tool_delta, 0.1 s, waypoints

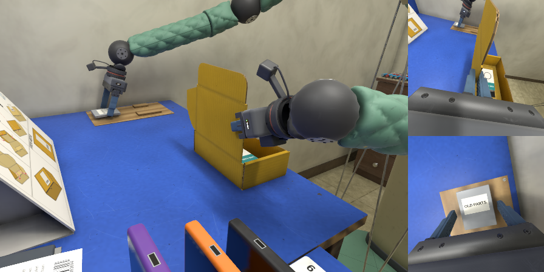R -350 315 948, -29 94 -18, -52 0 85, 93. L 80 201 520, -43 43 80, 88 0 48, 6. Base. Camera 1145, 1 40 92, 100 -3 0

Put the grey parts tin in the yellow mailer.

R498501502500500500500 L500500500500501500494 B500500500
